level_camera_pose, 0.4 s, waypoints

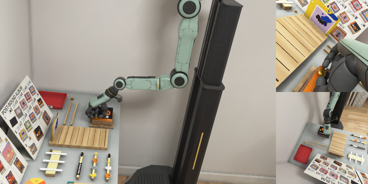R -128 1020 1581, -2 100 -1, -97 -3 -22, 14, tips 22 33 128, 23 79 130, 8 53 89, -14 48 80. Base. Camera 1071, 6 46 89, 99 -12 0
R468755645498600499403497478014t500500500i500500500m500500500r500500500 B500500500

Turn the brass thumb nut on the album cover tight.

R468755645498600498424497435013i500499500r500501500
